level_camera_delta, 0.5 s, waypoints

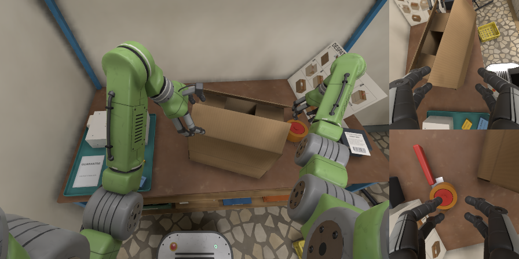R 467 600 492, -4 100 7, -98 -5 18, 43, tips 18 -30 146, 18 29 147, -18 28 146, -18 -28 146. L 6 422 345, 52 83 21, -3 26 -96, 90, tips 18 53 146, 18 -53 147, -18 -53 146, -18 53 147. Base. Head 0 55. Camera 784, 0 82 57, 100 0 0

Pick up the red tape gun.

R573562430492472495495t500503500i500498500m500498500r500501500 L500500500500500500499t501500501i500500500m500500500r500500500 B500500500
